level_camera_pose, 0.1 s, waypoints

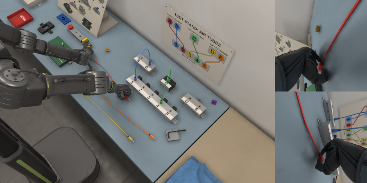R -68 1225 692, 38 83 -41, 74 0 68, 3, tips 14 28 90, 15 49 91, 6 38 54, -9 36 48, -18 35 44. L -327 1235 985, -48 83 29, -52 0 -85, 14, tips 14 -21 90, 14 -58 91, 5 -37 62, -9 -34 55, -18 -33 50. Base. Camera 1235, -1 86 51, 100 1 0
R483806423538583459574500568003t500500500i500500500m500500500r500500500l500500500 L418809496452583529448500415014t500500500i500500500m500500500r500500500l500500500 B500500500

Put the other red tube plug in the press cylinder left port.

R483806423538583458574500567000t500504498i500497499 L418810496453583529447500415012t500498501i500502501m500501499
